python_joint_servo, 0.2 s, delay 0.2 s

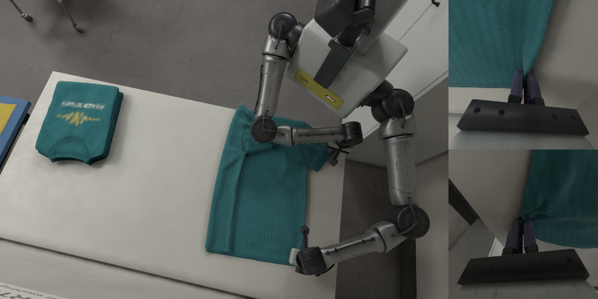R joints 60 -23 -100 108 64 -101 -72, 135 201 15, 1 0 -100, 40 -92 0, 7. L joints 72 48 -82 80 79 -83 57, 592 353 15, 0 0 -100, -44 90 0, 8. Torso joints 234. Base. Camera 779 96 1138, -27 -20 -94, -67 74 3
right.servo_j([1.044, -0.402, -1.744, 1.890, 1.116, -1.764, -1.265])
right.gripper.move(0.007)
left.servo_j([1.262, 0.843, -1.428, 1.393, 1.383, -1.450, 0.998])
left.gripper.move(0.008)
torso.move(0.234)
base.move(0.000, 0.000, 0.000)

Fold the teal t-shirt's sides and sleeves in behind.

right.servo_j([1.080, -0.404, -1.694, 1.920, 1.171, -1.789, -1.259])
right.gripper.move(0.008)
left.servo_j([1.275, 0.842, -1.422, 1.398, 1.388, -1.467, 1.007])
